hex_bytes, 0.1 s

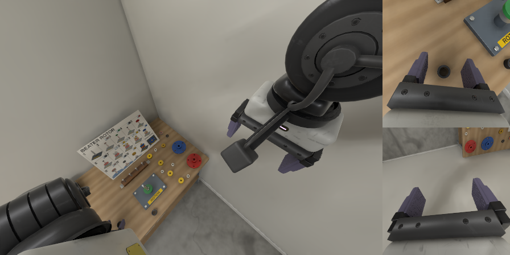R 126 218 110, 0 100 0, -74 0 67, 94. L -417 902 -42, -4 62 79, 100 0 6, 67. Base. Camera 961, 0 83 55, 100 0 0

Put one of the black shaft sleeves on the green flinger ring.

80080080080080080000079F80B83D800800800823800800800
